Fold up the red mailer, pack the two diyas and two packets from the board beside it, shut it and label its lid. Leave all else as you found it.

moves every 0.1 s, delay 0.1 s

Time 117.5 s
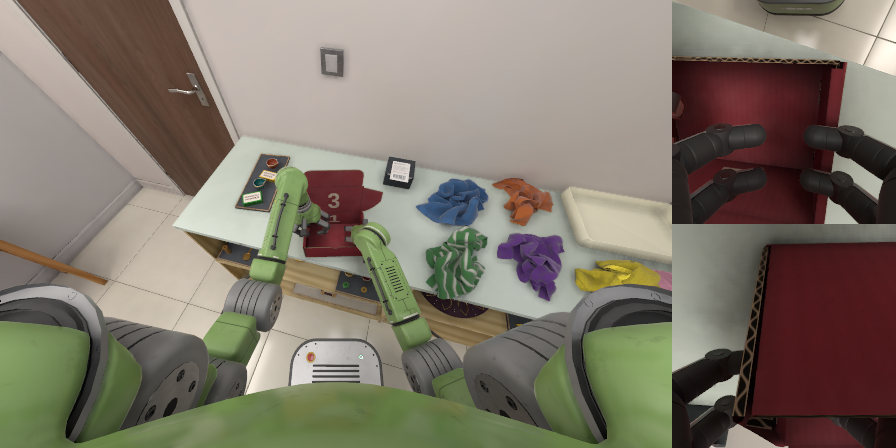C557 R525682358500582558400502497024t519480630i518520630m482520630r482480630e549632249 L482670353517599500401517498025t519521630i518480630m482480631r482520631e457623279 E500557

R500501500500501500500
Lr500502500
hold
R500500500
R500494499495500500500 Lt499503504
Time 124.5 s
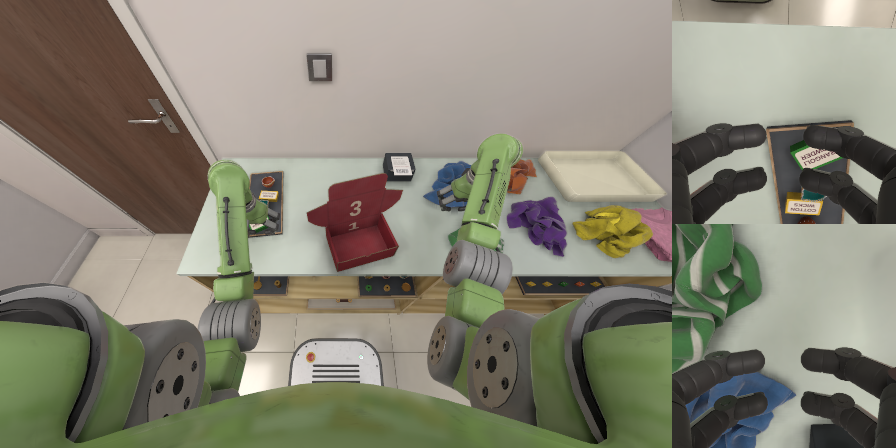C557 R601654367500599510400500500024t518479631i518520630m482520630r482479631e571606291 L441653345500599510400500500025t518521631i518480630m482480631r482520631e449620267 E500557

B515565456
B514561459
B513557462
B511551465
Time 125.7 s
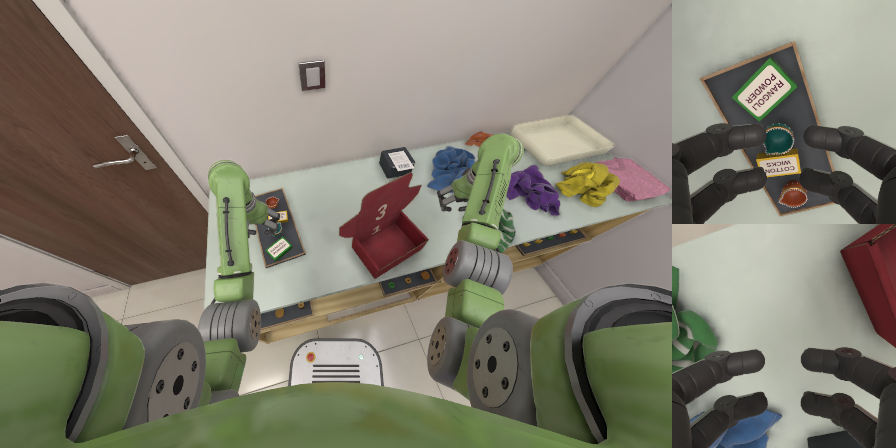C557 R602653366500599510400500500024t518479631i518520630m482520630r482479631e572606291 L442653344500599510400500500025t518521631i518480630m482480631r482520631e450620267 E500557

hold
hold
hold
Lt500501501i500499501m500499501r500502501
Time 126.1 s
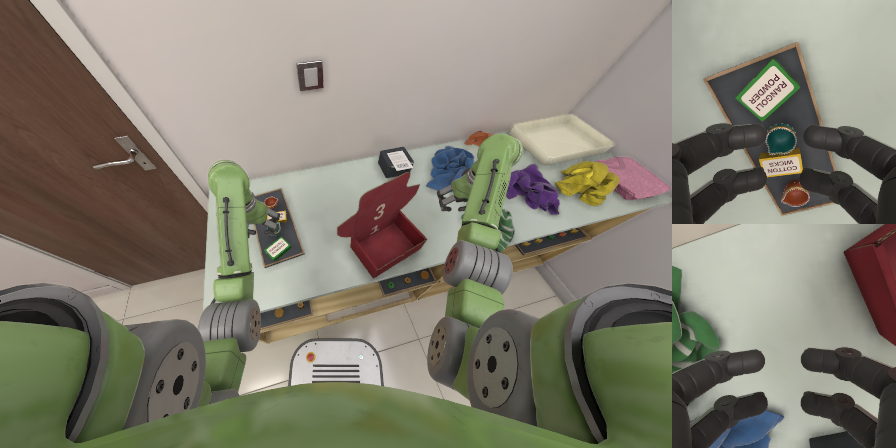C557 R601654367500599510400500500024t518479631i518520630m482520630r482479631e570606291 L441653345500599511400500500025t518521631i518480630m482480631r482520631e448620267 E500557

Lt500509508i500490509m500490509r500510509
Lt500527516i500471517m500471517r500529517
Lt500539515i500456515m500456515r500543515
Lt500537507i500462507m500462507r500538507
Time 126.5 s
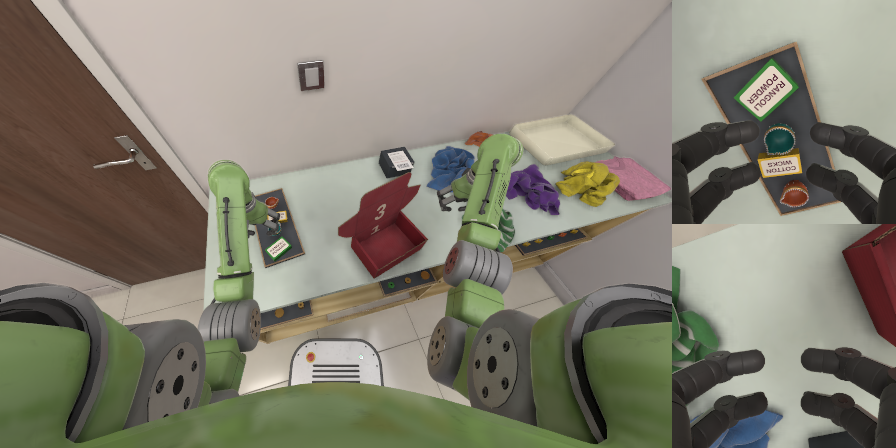C557 R601653367500599510400500500024t518479631i518520630m482520630r482479631e571606291 L441653345500599511400500500047t518532640i518468640m482468641r482532641e449620267 E500557

Lt500526500m500477500r500523500
Lt500515498i500488498m500488498r500513498
hold
Lm500496499r500504499
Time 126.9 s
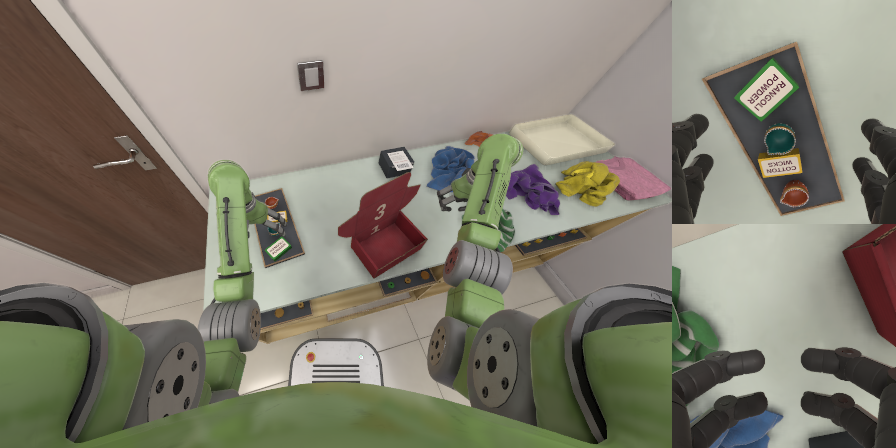C557 R601653367500599510400500500024t518479631i518520630m482520630r482479631e571606291 L441653345500599511400500500125t518571647i518430647m482430648r482570648e449620267 E500557

L500500499500498500500t500495500i500502499m500502499r500498499
L503506498501489500500t500486500i500509500m500508500r500492500
L506514497502479501500i500512500m500511500r500489500
L508518497502474501500t500491500i500511500m500511500r500489500
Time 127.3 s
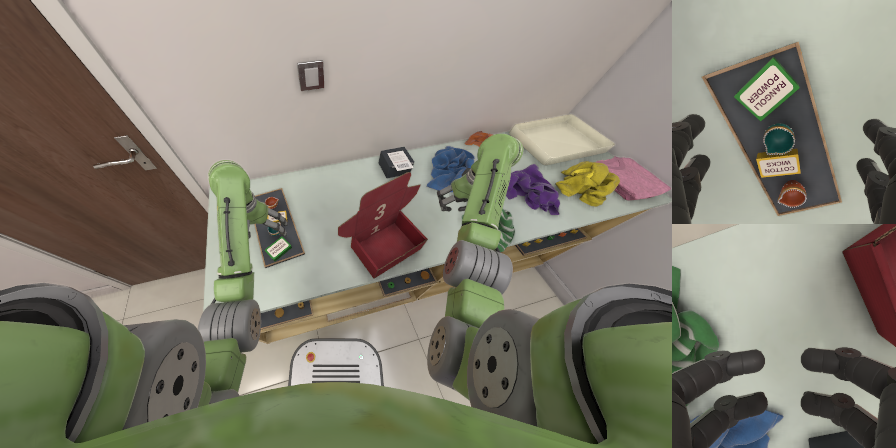C557 R601653367500599510400500500024t518479631i518520630m482520630r482479631e571606291 L442654345499599511400500494121t518568647i518431647m482431647r482570647e449621266 E500557

L507517497503473501500t500503501i500502501m500502501r500498501
L507517497503473501500t500498502i500509502m500508502r500492502
L507518497503473501500t500502499i500502499m500503499r500497499
L508518497502473500500t500498499i500501499m500501499r500499499
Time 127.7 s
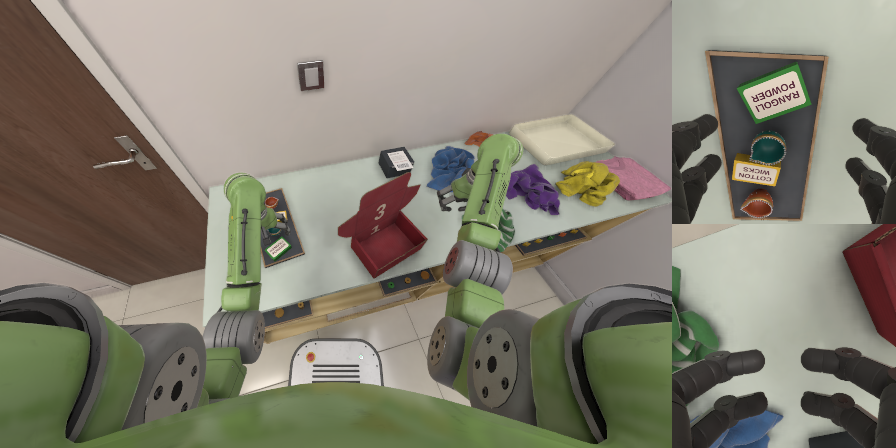C557 R601653367500599510400500500024t518479631i518520630m482520630r482479631e571606291 L445661344493599513410499457106t518563648i518440648m482439648r482561648e451624262 E500557

L507517497502475500500t500498498m500499498r500501498
L504510498502484500500t500494501i500507501m500506501r500494501
Lt500499500i500499500m500500499r500499500
Lt501500500m500499500
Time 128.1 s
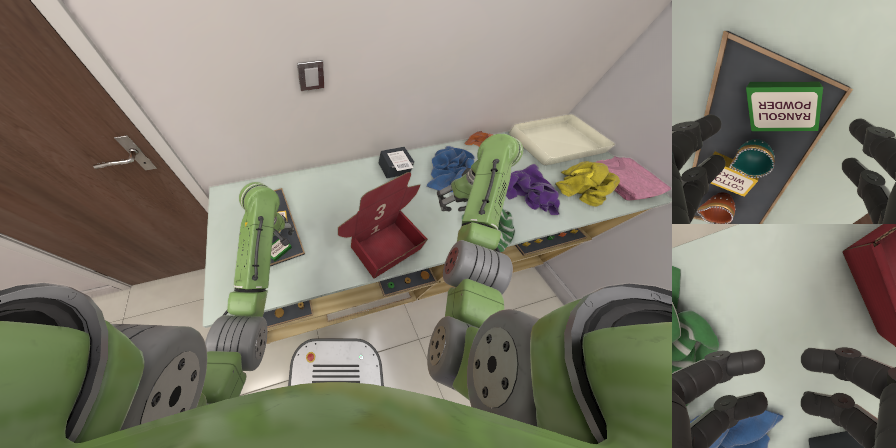C557 R601653367500599510400500500024t518479631i518520630m482520630r482479631e571606291 L447668343488599512428500430099t518558647i518443647m482443647r482557647e452625260 E500557

L499499499500500500500t500501499i500496499r500503499
hold
hold
L500512498
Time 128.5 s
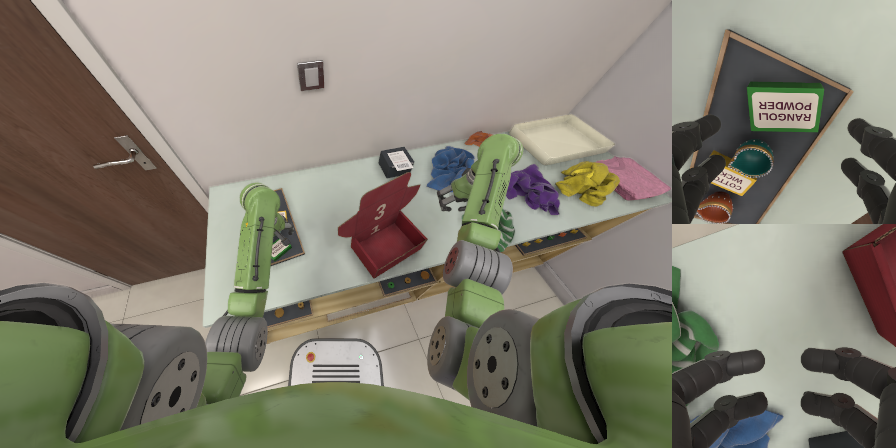C557 R601653367500599510400500500024t518479631i518520630m482520630r482479631e571606291 L447668343488599512429500429100t518558646i518442647m482442647r482558647e452625260 E500557

L500523497500499500500
L499527497
L499523498500499500500
L499520498
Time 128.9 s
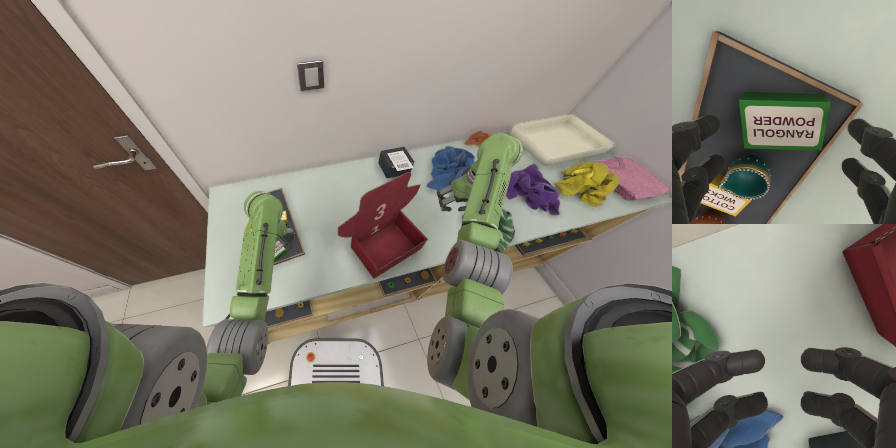C557 R601653367500599510400500500024t518479631i518520630m482520630r482479631e571606291 L447677343488599512430500429100t518558646i518442647m482442647r482558647e452628259 E500557

L500517499
L500510499
hold
hold
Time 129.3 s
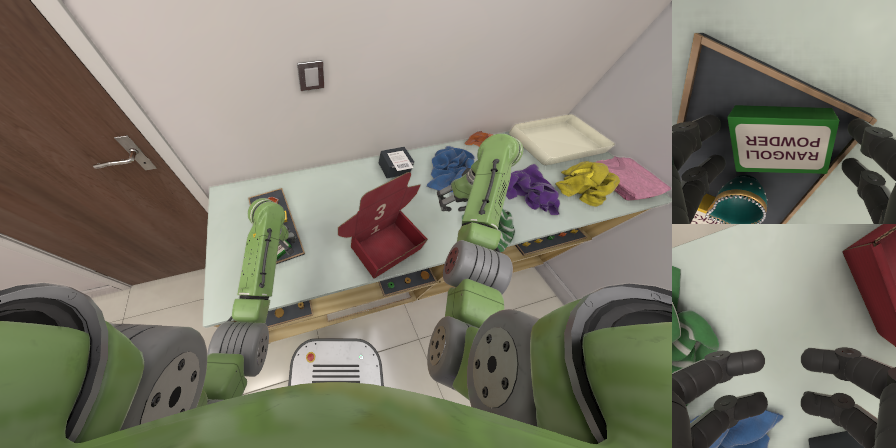C557 R601653367500599510400500500024t518479631i518520630m482520630r482479631e571606291 L447683342488599512430500428100t518558646i518442647m482442647r482558647e452630258 E500557

Lt500495500i500503500m500502500r500497500
Lt500493500i500505500m500504500r500495500
Li500505500r500495500
Lt500498500i500505500m500504500r500495500
Li500505500m500504500r500495500
Lt500499500i500505500m500504500r500495500
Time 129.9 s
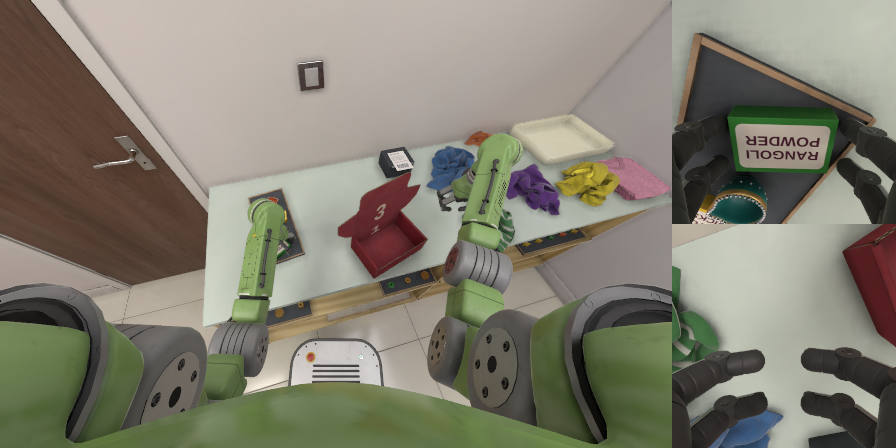C557 R601653367500599510400500500024t518479631i518520630m482520630r482479631e571606291 L447682342488599512430500428089t518552646i518447646m482446647r482553646e452630258 E500557

Lt500498500i500505500m500504500r500495500
Lt500497500i500505500m500504500r500495500
Lt500497500i500505500m500505500r500495500
Lt500497500i500505500m500505500r500495500
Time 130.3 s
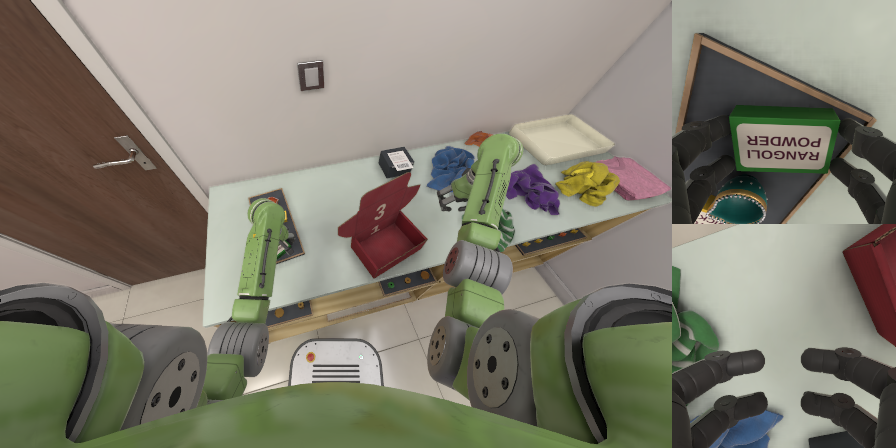C557 R601653367500599510400500500024t518479631i518520630m482520630r482479631e571606291 L447682342488599512430500428081t518550646i518453646m482451647r482547646e452630258 E500557

Lt500497500i500501500m500505500r500499500
Lt500496500m500499500
Lt500499500i500503500m500502500r500497500
Lt500496500i500510500m500509500r500490500
Lt500493500i500516499m500515499r500485499
Lt500491500i500516499m500516499r500484499
Lm500514499
Li500514499
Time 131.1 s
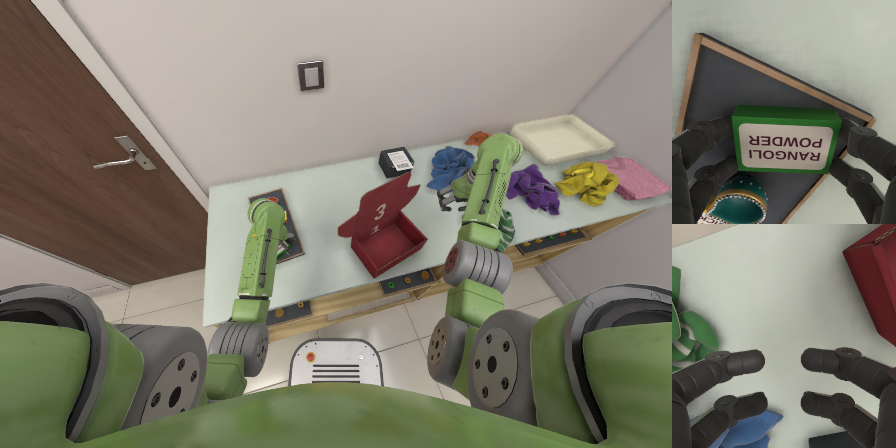C557 R601653367500599510400500500024t518479631i518520630m482520630r482479631e571606291 L447682342488599512430500428074t518547647i518456647m482455647r482545647e452630258 E500557

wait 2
L499486499
L501473499
L506467496500500500500
L514471491498502500500
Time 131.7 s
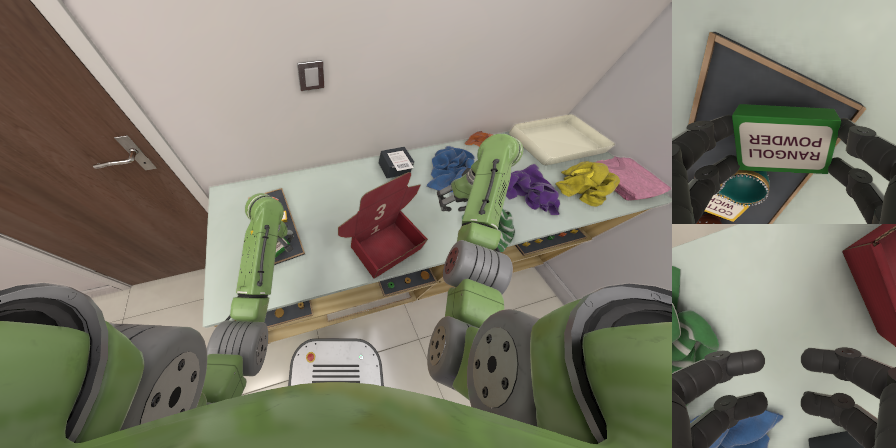C557 R601653367500599510400500500024t518479631i518520630m482520630r482479631e571606291 L448676342488598512430500428074t518546647i518456647m482455647r482545647e452628258 E500557

L528475485496504500500e504492501
L540480479494505500500
L547483475493506500500
L550485473493506500500
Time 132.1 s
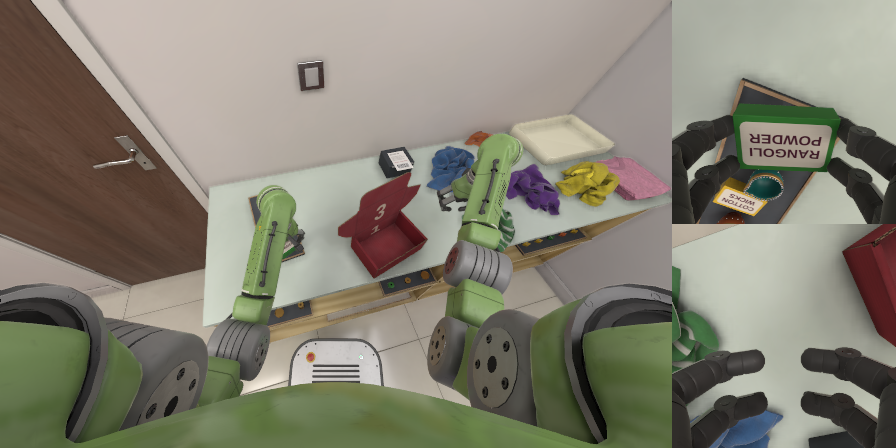C557 R601653367500599510400500500024t518479631i518520630m482520630r482479631e571606291 L460666336488599507426496432074t518546647i518456647m482455647r482545647e453624258 E500557

L551485473493506500500
L551485474492507500500
L552486477493507500500
L552488483494506499500
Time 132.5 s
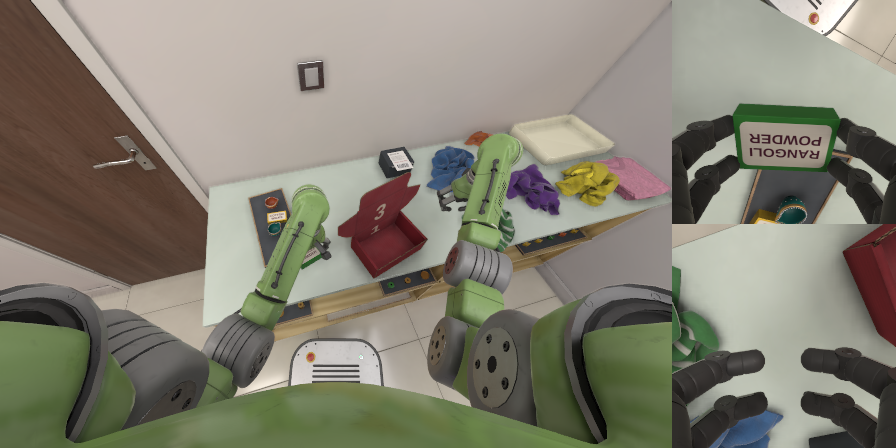C557 R601653367500599510400500500024t518479631i518520630m482520630r482479631e570606291 L481660325487599499420489440074t518546647i518456647m482455647r482545647e456616257 E500557

L552491497497505498500
L552495510500505497500
L552498520503504497500
L552499524506504497500
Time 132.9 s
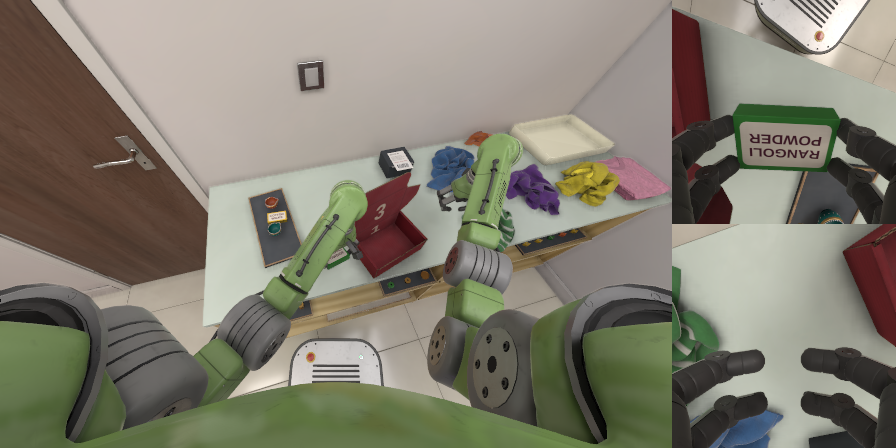C557 R601653367500599510400500500024t518479631i518520630m482520630r482479631e570606291 L503657325488599497416489447074t518546647i518456647m482455647r482545647e464610264 E500557

L552499525509503497500
L552499525511502498500
L551501527511501498500
L550503530508500498500
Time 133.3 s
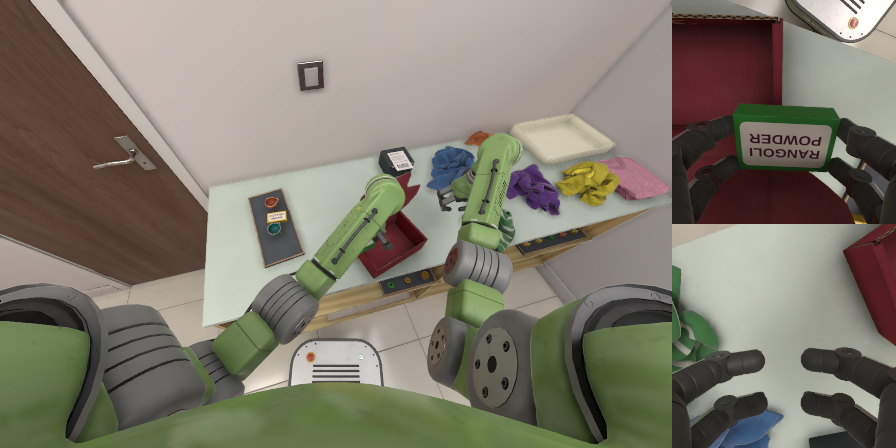C557 R601653367500599510400500500024t518479631i518520630m482520630r482479631e570606291 L524657336490599509414496449074t518546647i518456647m482455647r482545647e477610273 E500557

L549504533505500499500
L545505533
L528503521
L510500508
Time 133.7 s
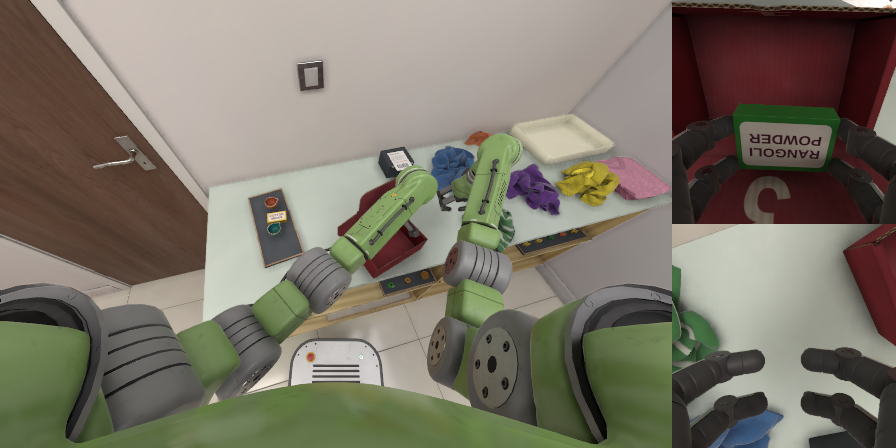C557 R601654367500599510400500500024t518479631i518520630m482520630r482479631e570606291 L543659349490598514414498448074t518546647i518456647m482455647r482545647e492604285 E500557

Le499508500
hold
hold
L499515500
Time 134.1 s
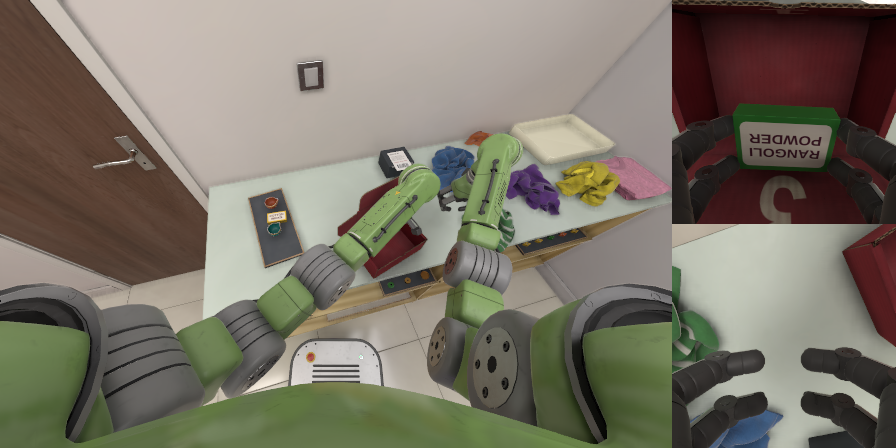C557 R601653367500599510400500500024t518479631i518520630m482520630r482479631e570606291 L544659350491598515414500449074t518546647i518456647m482455647r482545647e494604287 E500557

L498531501
L497539502
L497534502
L497530501
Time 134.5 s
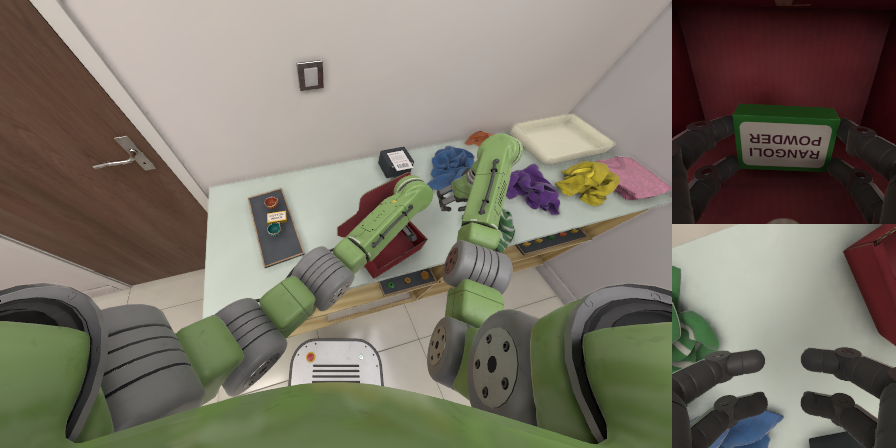C557 R601654367500599510400500500024t518479631i518520630m482520630r482479631e570606291 L543672351491598515414499448074t518546647i518456647m482455647r482545647e494607287 E500557

L498525500
Re501499502 L498520499e500509502
L499515499t500494500i500510500m500510500r500488500
L499509499t500498500i500504500m500503500r500496500
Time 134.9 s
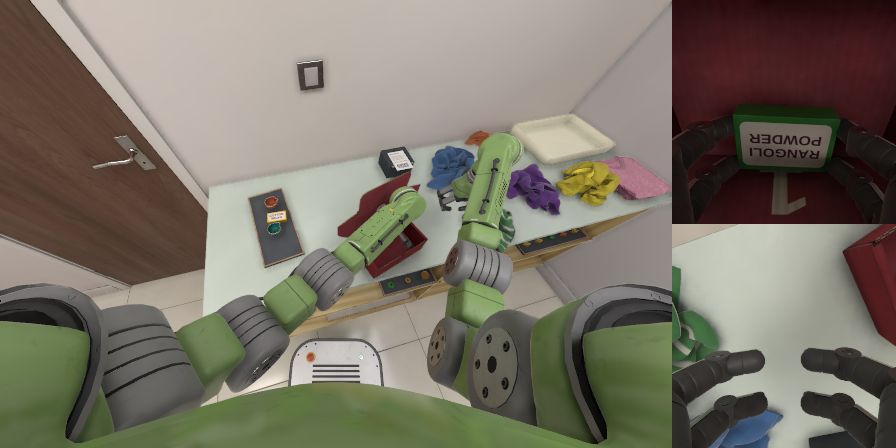C557 R601653367500599510400500500024t518479631i518520630m482520630r482479631e570605291 L543681352491598515414500448074t518546647i518456647m482455647r482545647e494610288 E500557

Lt500501500i500499500m500499500r500501500
Lt500501500i500499500m500499500r500501500
Lt500502500i500498500m500498500r500501500
Lt500502500i500498500m500498500r500502500
Lt500505500i500493500m500494500r500506500
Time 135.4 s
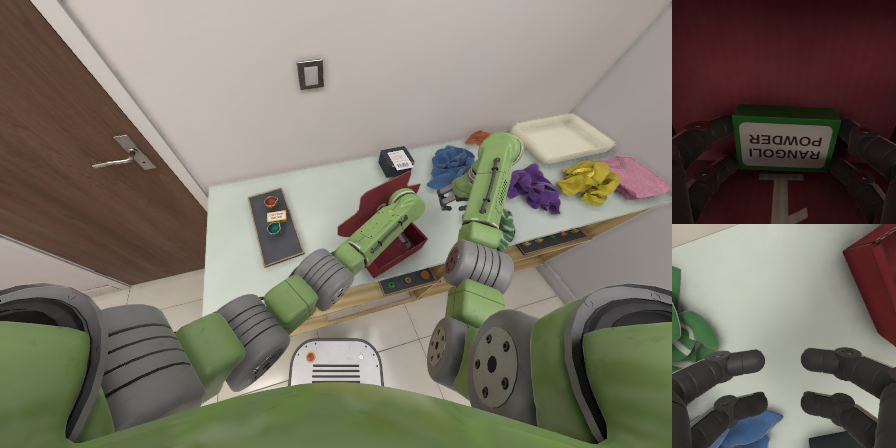C557 R601653367500599510400500500024t518479631i518520630m482520630r482479631e570605291 L543682352491598515414500449079t518549647i518454647m482453647r482547647e494611288 E500557

Lt500505500i500493500m500494500r500506500
hold
hold
hold
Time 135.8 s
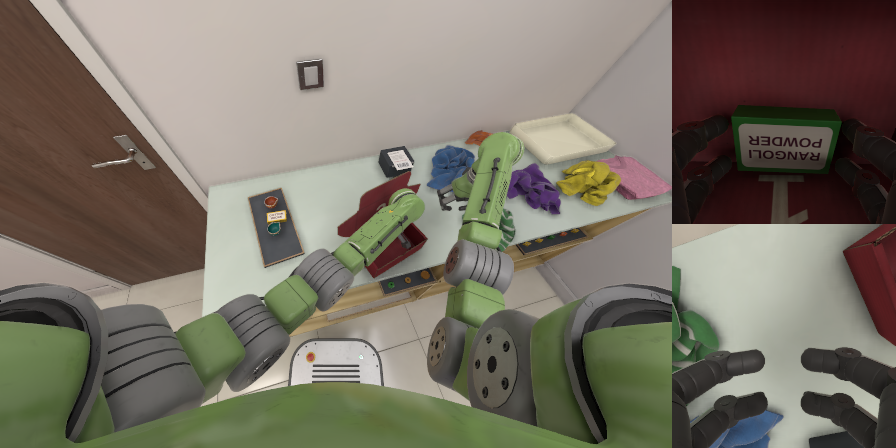C557 R601653367500599510400500500024t518479631i518520630m482520630r482479631e570605291 L543683352491598515414500449091t518554647i518447647m482447647r482553647e494611288 E500557

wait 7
L499481497
L500463496
L501453496
L498456494i500499500m500499500r500501500
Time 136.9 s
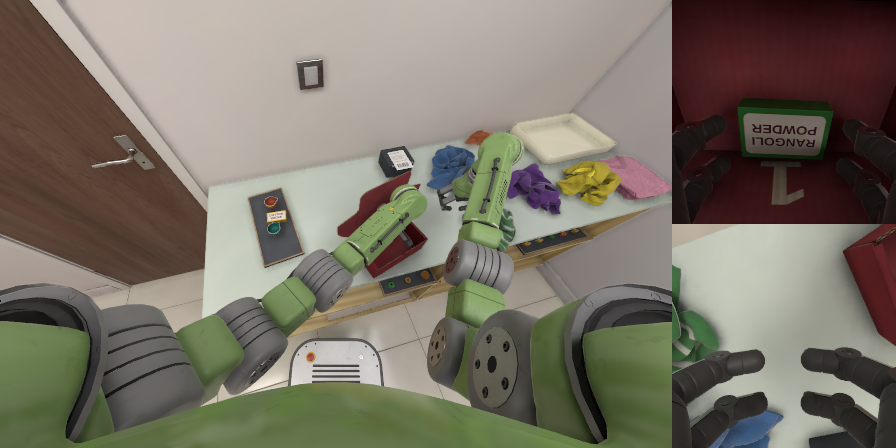C557 R601653366500599510400500500024t518479631i518520630m482520630r482479631e570605290 L543676351491598515414500449092t518554647i518447647m482447647r482554647e493610287 E500557

L491461488t500501500i500498500m500498500r500502500
L482468481
L470477472r500501500
L460483466498500500500e469512472
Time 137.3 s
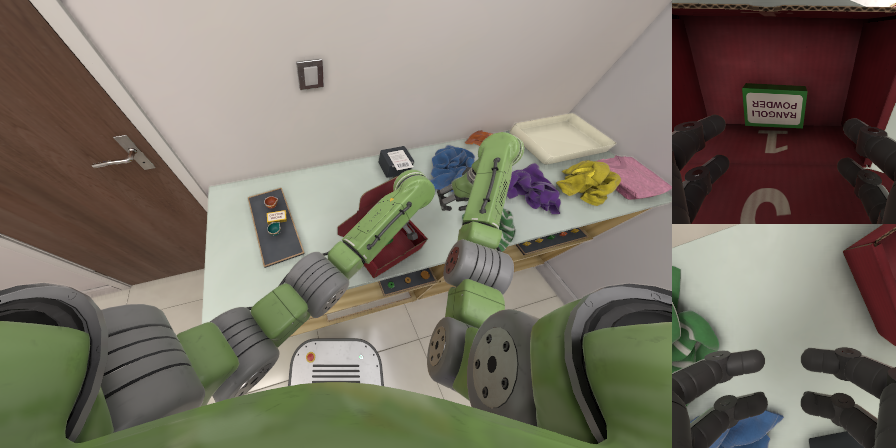C557 R601653367500599510400500500024t518479631i518520630m482520630r482479631e570605291 L540660347491598515414501449093t518555647i518445647m482445647r482555647e490607283 E500557

L453490465495500500500e467512476
L450494470492499501500
L447500474490500502500
L446502478488501502500
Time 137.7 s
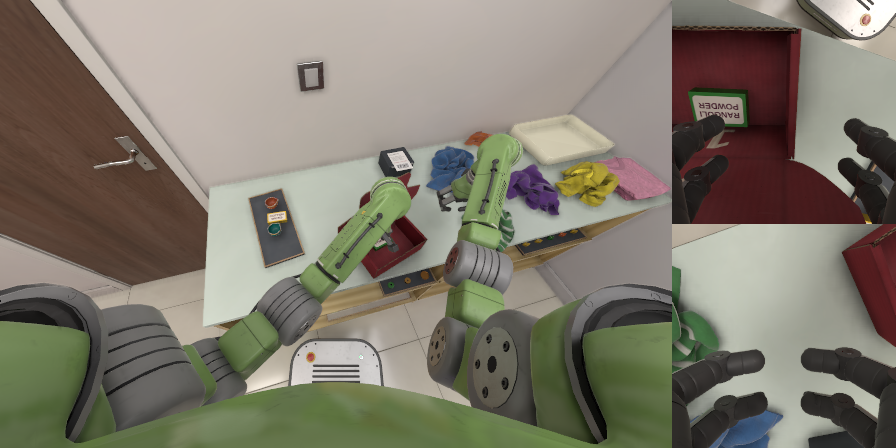C557 R601654367500599510400500500024t518479631i518520630m482520630r482479631e570606291 L523656334492599510414499449094t518555647i518445647m482445647r482555647e477613272 E500557

L445502477490502502500
L446501477493503503500
L448502483496504503500
L451503496498505502500
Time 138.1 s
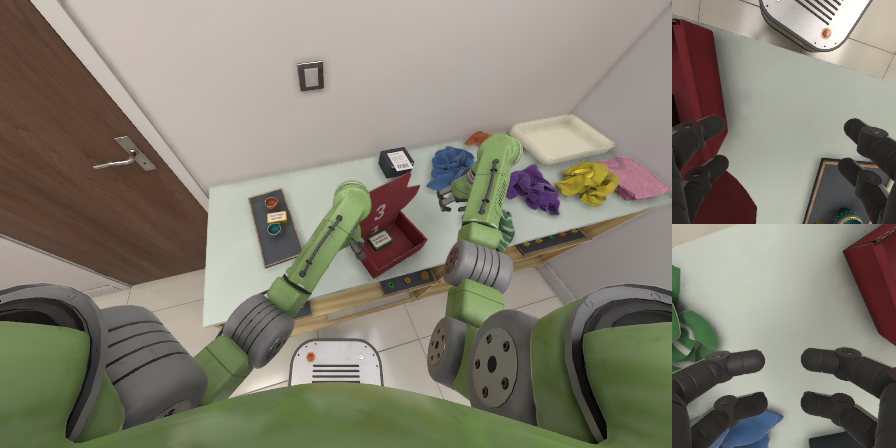C557 R601654367500600510400500500024t518479631i518520630m482520630r482479631e570606291 L501657324490599499413491452094t518555647i518445647m482445647r482555647e464612263 E500557

L454505515500506501500
L458507531502506500500e494509509
Re500500501 L460508540504506499500e496508516
L460508543505507499500
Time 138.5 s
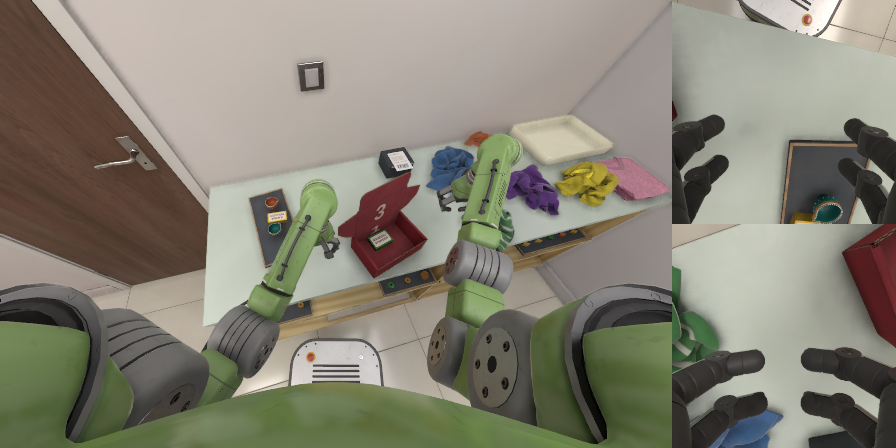C557 R601654367500599510400500500024t518479631i518520630m482520630r482479631e571606291 L483659329489599499409490459094t518555647i518445647m482445647r482555647e459615262 E500557

L460507543505507499500
L460507542505506499500
L460507542506506499500
L460508543506507499500
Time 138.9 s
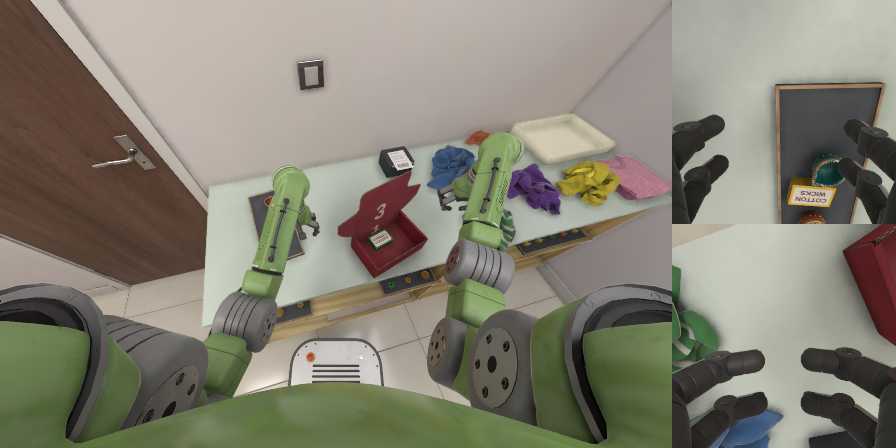C557 R601653367500599510400500500024t518479631i518520630m482520630r482479631e570605291 L467662347492600505406494467094t518555647i518445647m482445647r482555647e456618270 E500557

L460508544506507499500
L460508543505506499500
L460507543506506499500
L463506540506506499500
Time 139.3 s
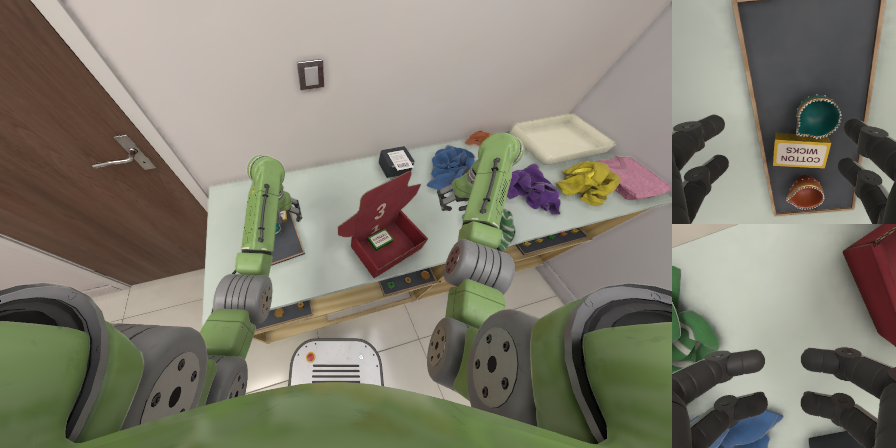C557 R601653367500599510400500500024t518479631i518520630m482520630r482479631e570605291 L451665365495599512403498476094t518555647i518445647m482445647r482555647e452619282 E500557

L476503526504504499500
L490500510
L499499500
hold
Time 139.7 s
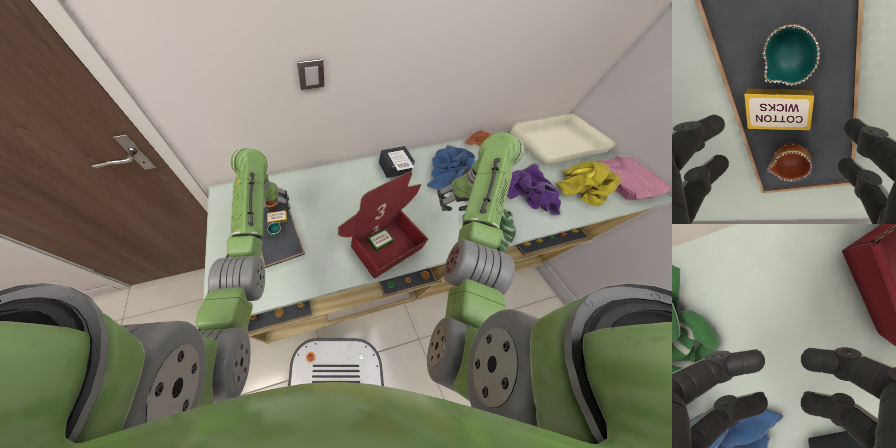C557 R601653366500599510400500500024t518479631i518520630m482520630r482479631e571605290 L441667376498599516402501481094t518555647i518445647m482445647r482555647e448618290 E500557

hold
hold
L500501500
L501501500
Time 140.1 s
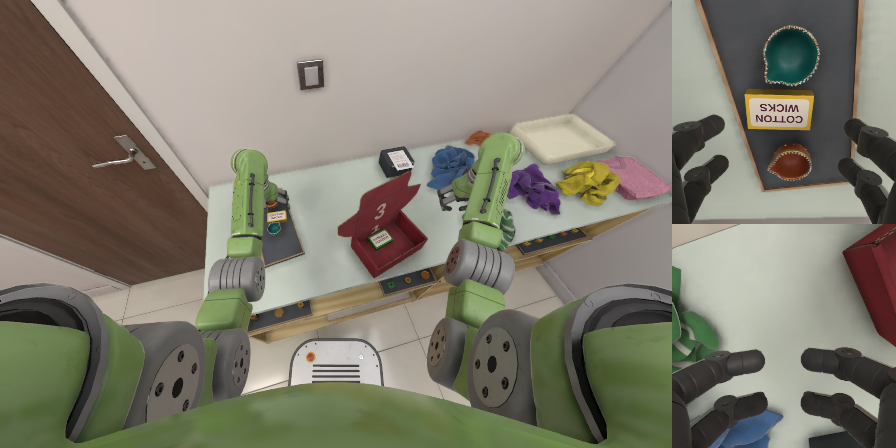C557 R601653367500599510400500500024t518479631i518520630m482520630r482479631e570605291 L441667377497599517402500481094t518555647i518445647m482445647r482555647e448618290 E500557

hold
L500499499
hold
hold
L501511499
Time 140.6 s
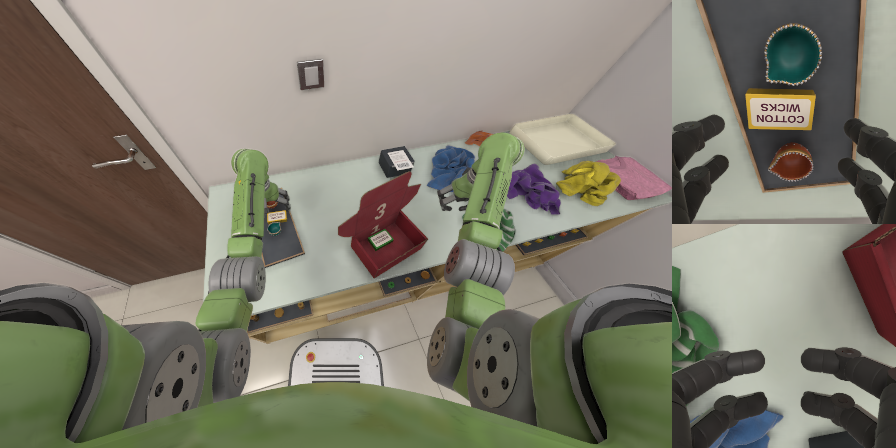C557 R601653366500599510400500500024t518479631i518520630m482520630r482479631e570605290 L441667377497599517402500481094t518555647i518445647m482445647r482555647e448618290 E500557

L503523499
L503527499
L501523499
L500520499
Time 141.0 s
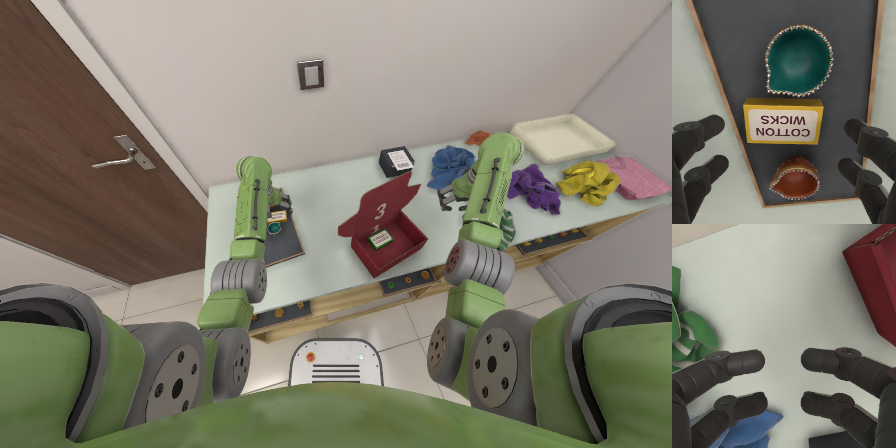C557 R601653367500599510400500500024t518479631i518520630m482520630r482479631e571605291 L442675377497599516402500481094t518555647i518445647m482445647r482555647e448620289 E500557

L500517498
L500510499
hold
hold
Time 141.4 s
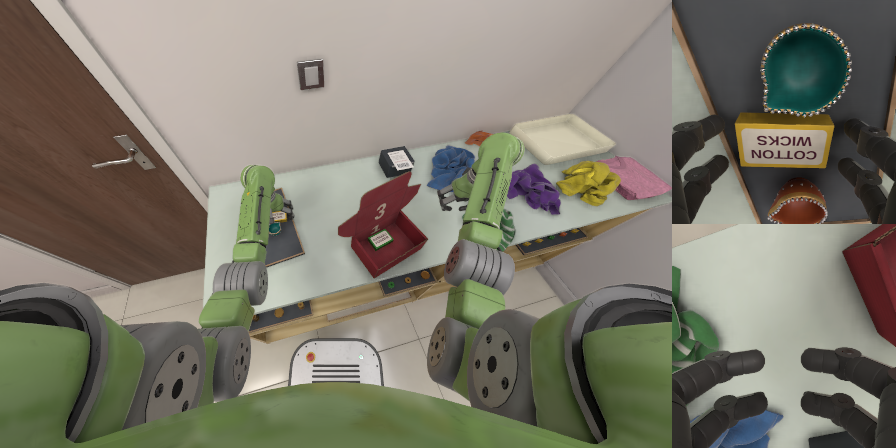C557 R601653366500599510400500500024t518479631i518520630m482520630r482479631e571605290 L442682377497599517402500481094t518555647i518445647m482445647r482555647e448622289 E500557

Lt500496500i500503500m500502500r500498500
Lt500494500i500505500m500504500r500495500
Li500506500m500504500
L499500498m500505500r500495500
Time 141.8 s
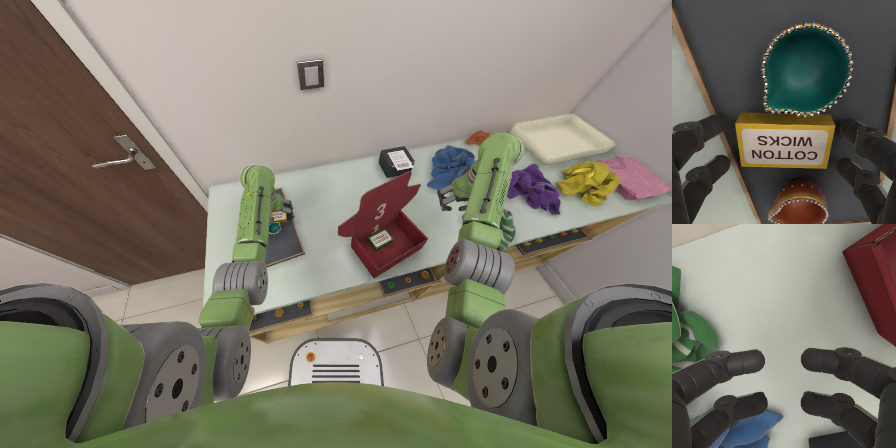C557 R601653367500599510400500500024t518479631i518520630m482520630r482479631e570605291 L442682377498599517402501481089t518551647i518446646m482447647r482552647e448622289 E500557

Li500506501m500505500r500495500
Li500506501m500505500r500495500
Lt500498500i500505500m500505500r500495500
Lt500497500i500505500m500505500r500495500
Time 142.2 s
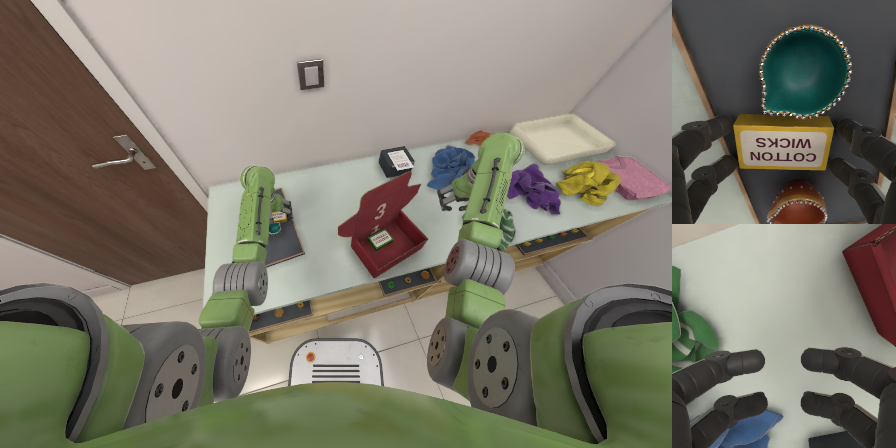C557 R601653367500599510400500500024t518479631i518520630m482520630r482479631e571605290 L442682377497599517402500481081t518549647i518452647m482453647r482547647e448623289 E500557

Lt500497500i500505500m500505500r500495500
Lt500497500i500505500m500505500r500495500
Lt500497500i500500499m500499500r500500499
Lt500496500i500499500m500499500r500500499
Lt500495500r500499500
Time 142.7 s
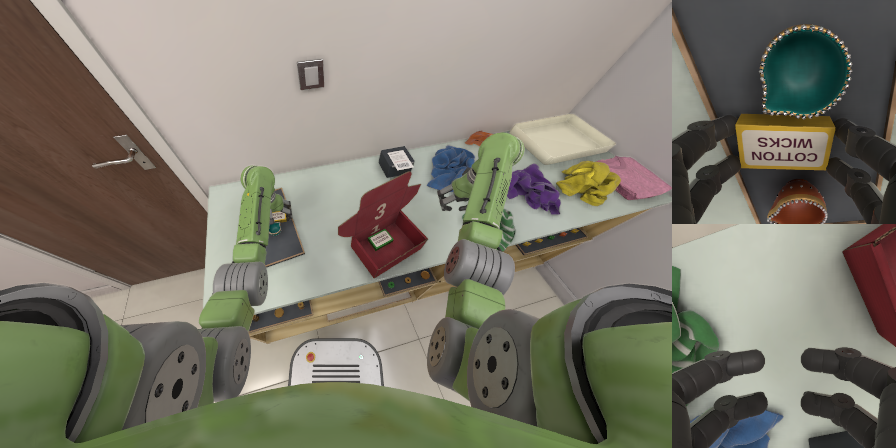C557 R601653366500599510400500500024t518479631i518520630m482520630r482479631e571605290 L442682377497599517402500481073t518545647i518456646m482455647r482545646e448623289 E500557

Lt500498500i500507500m500507500r500495501
Lt500495500i500514499m500513499r500489500
Lt500492499i500519498m500518498r500485499
Lt500491499i500515498m500515498
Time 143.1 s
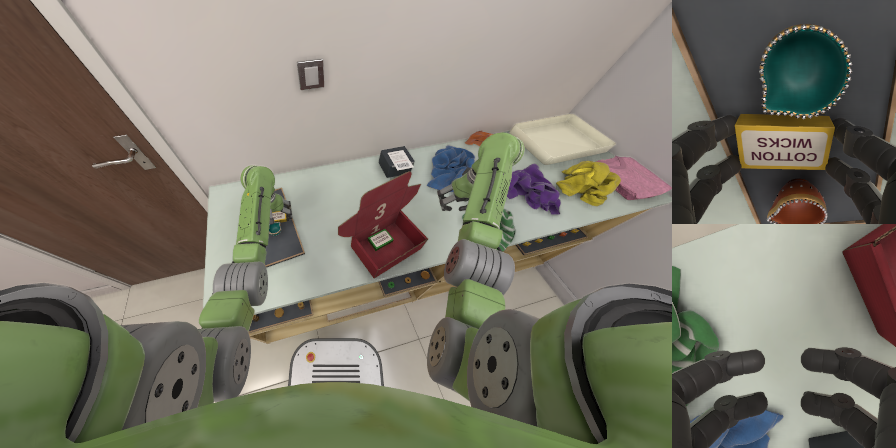C557 R601653366500599510400500500024t518479631i518520630m482520630r482479631e571605290 L442682377497599517402500481070t518544647i518457646m482457647r482544647e448623289 E500557

Li500513499m500513499
Lr500484498
hold
Li500513499
hold
hold
hold
L499499499
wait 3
L500486499
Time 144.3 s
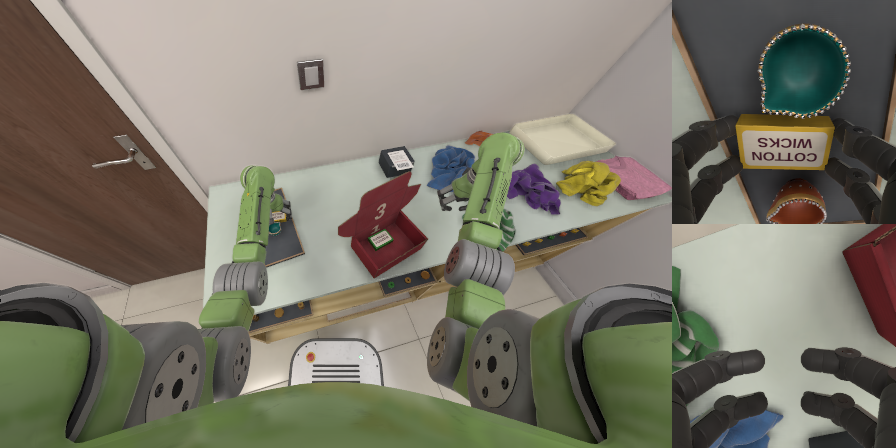C557 R601653366500599510400500500024t518479631i518520630m482520630r482479631e571605290 L442682377497599517402500481069t518543647i518458647m482458647r482543646e448623289 E500557

L500473498
L503468495500499500500
L508473489499498501500
L518479478498497501500
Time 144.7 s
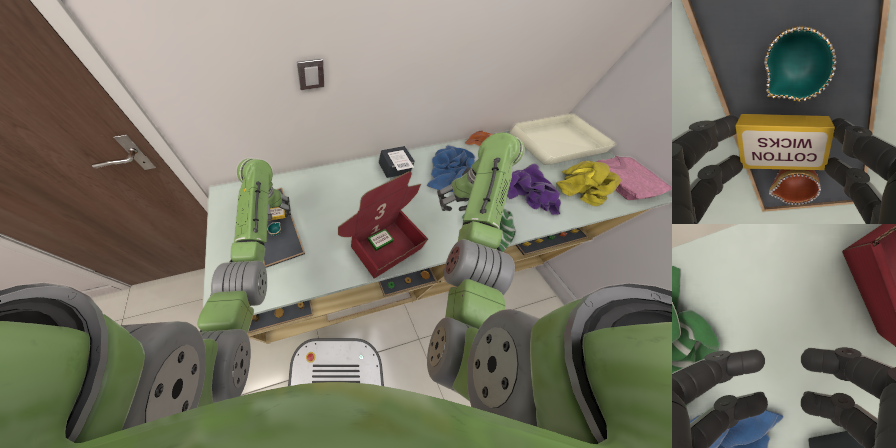C557 R601653366500599510400500500024t518479631i518520630m482520630r482479631e571605290 L442673376497598517402500481069t518543647i518458647m482458647r482543646e449621288 E500557

L526484469497496501500
L532488462496495501500
L535490459495494501500
L536491458495494501500e511499476
